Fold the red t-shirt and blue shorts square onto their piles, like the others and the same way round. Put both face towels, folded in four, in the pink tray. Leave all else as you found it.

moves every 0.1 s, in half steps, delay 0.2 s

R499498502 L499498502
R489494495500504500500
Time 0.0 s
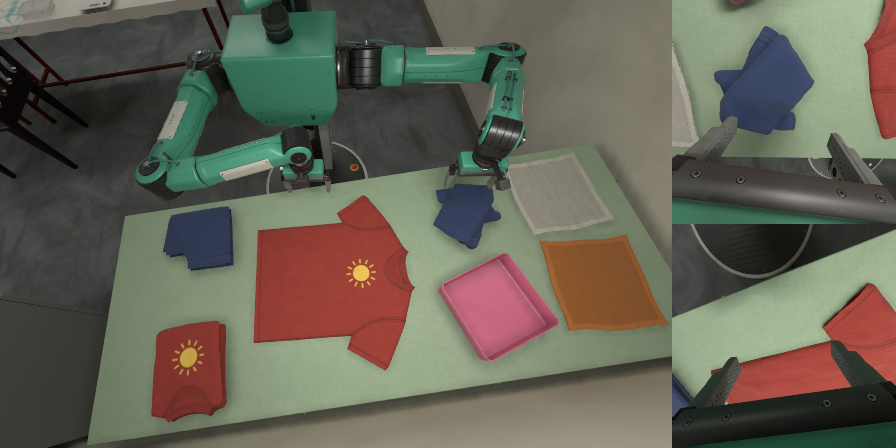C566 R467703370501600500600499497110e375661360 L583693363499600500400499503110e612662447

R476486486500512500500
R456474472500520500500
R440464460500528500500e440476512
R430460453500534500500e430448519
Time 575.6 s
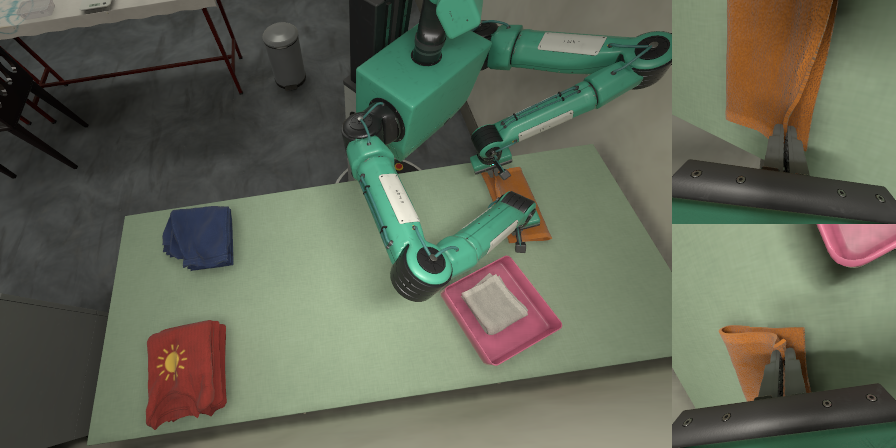C566 R630732342545589505411545490004e532651291 L624731396545589505411546491003e677638414

hold
hold
hold
R500498503500500500518 L500498503500500500519
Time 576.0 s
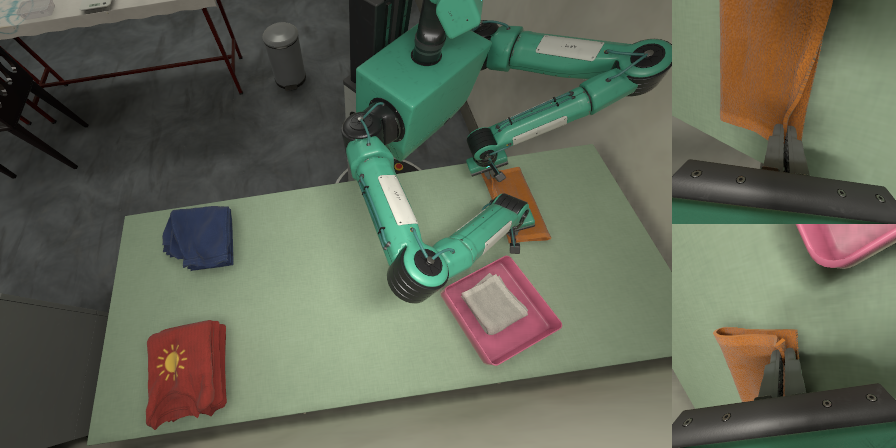C566 R629733342547588505412547491004e531652290 L623733396547588505412547491003e675639410

hold
R499498502
hold
hold
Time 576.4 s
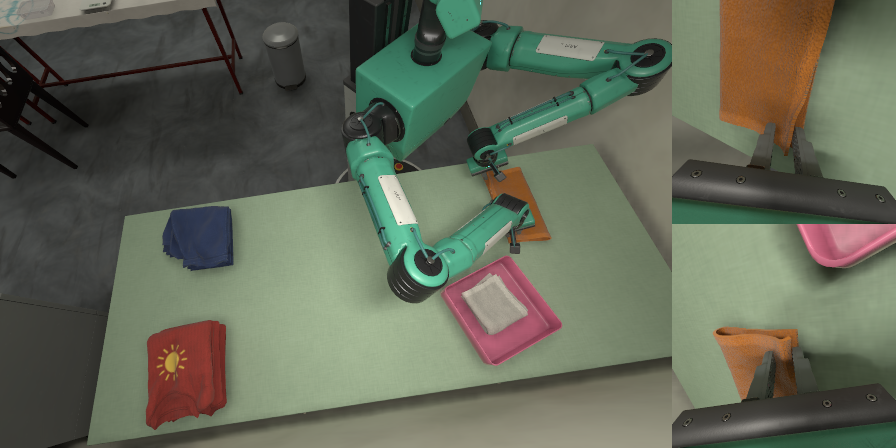C566 R629733342547588505412547491022e531652290 L623733396547588505412547491022e675639410

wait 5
R494492501499500502500 L493492500499500502500
R490484500499500504500 L488484499499500504500
R487472501500498507500 L486474500499500509500
R487464501499498512505 L487468501499500512506
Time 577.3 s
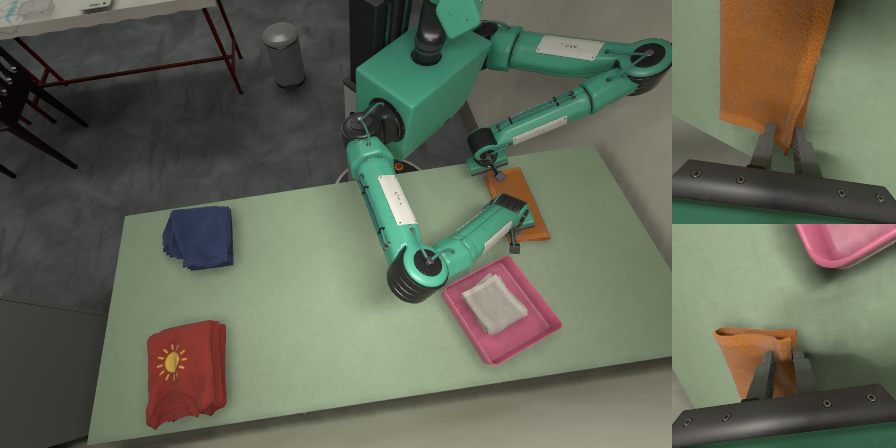C566 R628733342546588504412547490022e531652290 L623733396546588505412547491022e675639410

R492460501497500518500 L492462501499500516500
R494460501497500522504e524456514 L494460501498500520509
R496460502498500523500e527458517 L496460502496500524500
R494460501498500523500 L496462502497500522500
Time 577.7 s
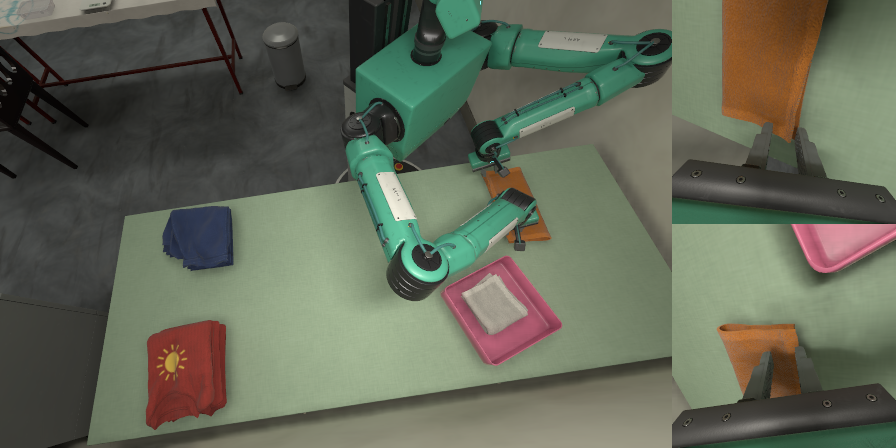C566 R626726341539592504409539490027e531646291 L620726395539592504409539490028e678636416

R496466499497500518500 L496468502497500518500
R496474502498500513500 L496474499498500513500
R497486500 L497486500500500507500
R499494502500500503503 L499494502500500503503
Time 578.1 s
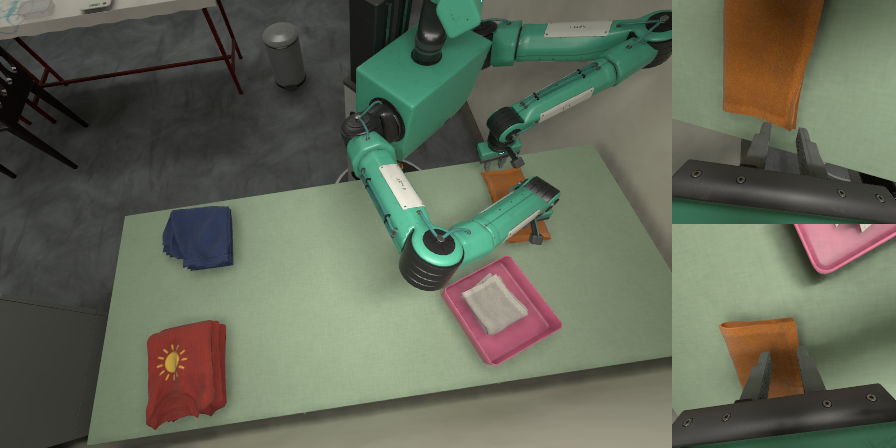C566 R625719341524597503404524489031e535638294 L619719395524597502404524489031e685634428

hold
hold
hold
hold
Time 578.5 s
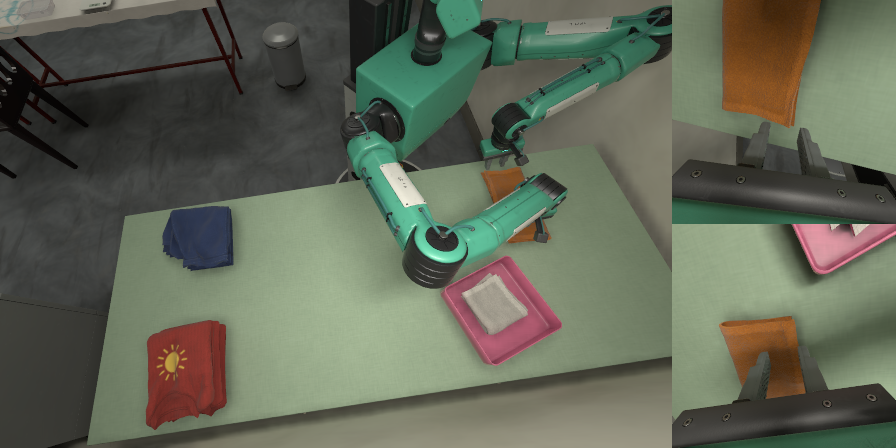C566 R625717341521598503403521489034e536637295 L619717395521598502403521489034e686634431

R502498501499492502500 L499496502
R507496500498484503503 L499492502500498503500
R514494500497474505500 L498488503
R517494500495468507500 L499486504499498504503
R517496500494466508500 L499484504499500504500
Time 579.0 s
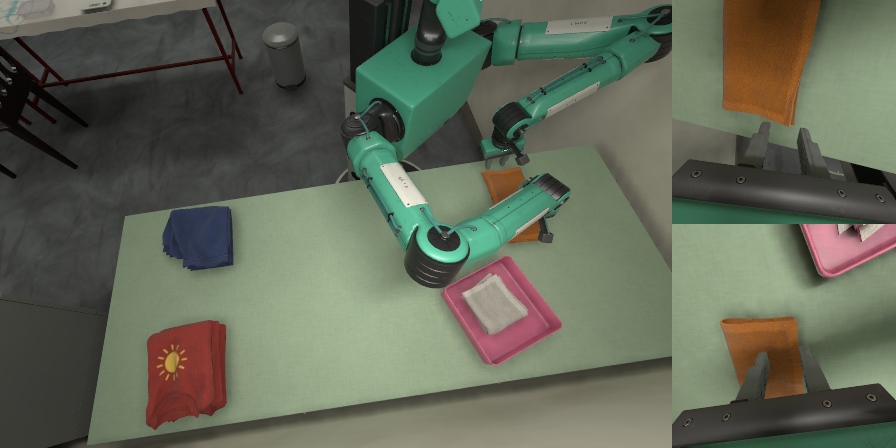C566 R626717341519598503404519482037e537637295 L619716395520598502403520489034e687634432

R517496500494464508503 L499484504499500504500
R516496499495464507500 L499484504499500504500e505492521
R517496497495464507500 L499484504499498504500
R517496497494464508500 L499484504499498504500
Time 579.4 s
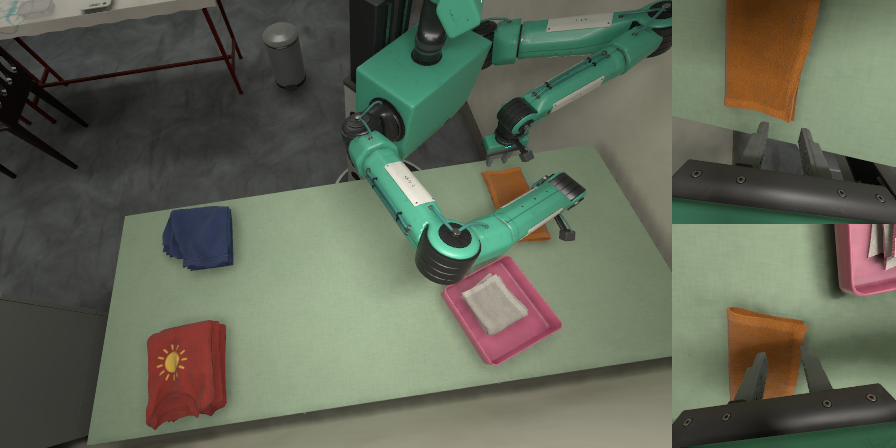C566 R630716341512599504411513457040e543638297 L619713396517599502402517488037e688633435

R516496499494464508504 L498484506501498506504
R514498498495464507500e526502511 L499486504501500506500
R512498496495464507500e525498513 L499486504499500504504
R512498496495464507500e524502512 L499484504499498504500
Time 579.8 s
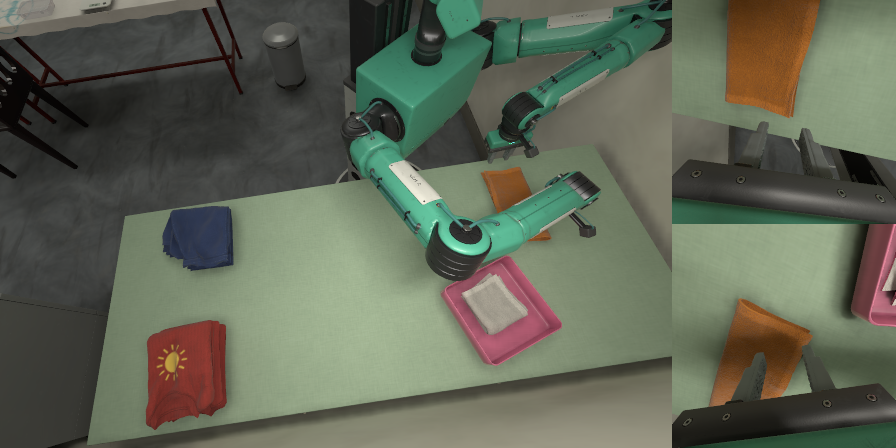C566 R634716340506600502425506435044e548639299 L619710397513599502402513487041e689632439

R511498498495464507503 L498484506498498506500
R511502498499464504500 L498486506
R512504496502464501500 L498486506499500504503
R512510496503466500500 L499484504499500504500
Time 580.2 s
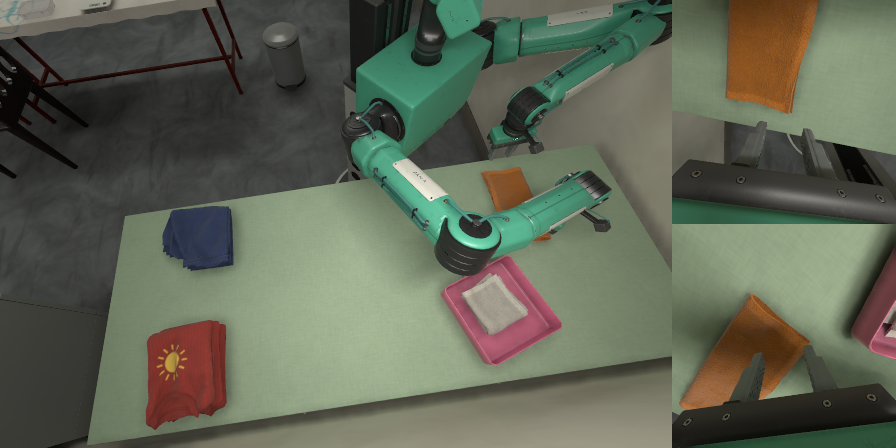C566 R637716339500600500445500417047e553639301 L619707398509600501401509486042e690632444

R511516498504464498500 L499484504499500504500
R510524500506462499500 L498486506499500504500
R510528497506464499503 L498486506499500504500
R510534497506464499500 L498486506499500504500
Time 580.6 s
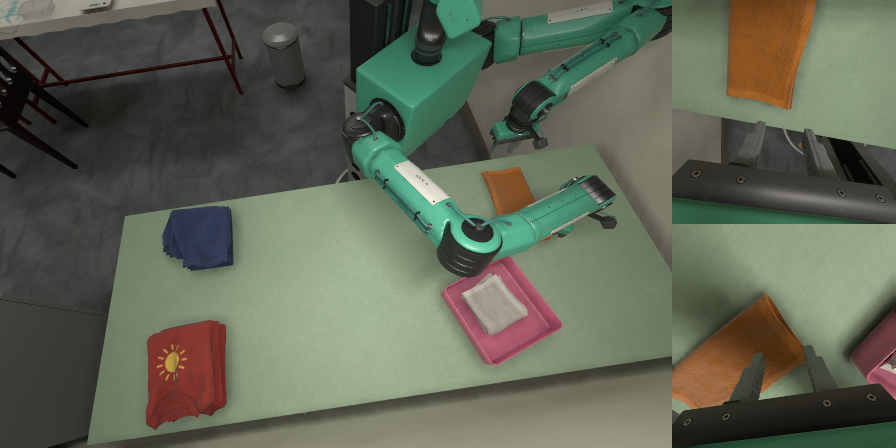C566 R639719339500600503468503405047e555643301 L619704399506600501401506486045e691631447

R508536499504464498500 L500486507499500504504
R507538497504464498500 L500486507
R507538497504466498500 L498486506500500503500
R505532496504470498500 L497488505500500503500
